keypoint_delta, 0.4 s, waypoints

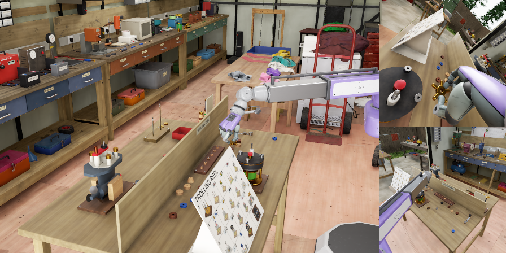R 182 735 1686, 0 100 0, -69 0 -73, 2, tips 18 31 104, 18 64 105, 7 33 70, -8 28 64, -17 31 56. Base. Camera 907, 0 36 93, 100 0 0

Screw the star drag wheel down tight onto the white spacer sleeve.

R536480487499500492498500507t501508496i501495498m500500500r499500499l501500501 B500500500
